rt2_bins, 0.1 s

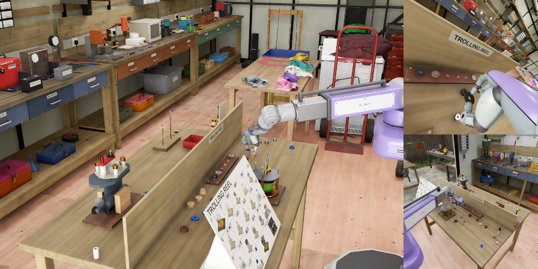R 660 215 132, 0 0 -100, 76 -64 1, 4, tips 18 30 104, 19 65 105, 7 32 74, -8 29 67, -17 31 59. Base. Camera 218 1976 907, 33 -87 -36, -93 -36 0

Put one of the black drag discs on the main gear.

0 118 139 139 128 128 127 255 128 128 128 128 128 128 128 128 128 128 128 128 128 128 128 128 128 128
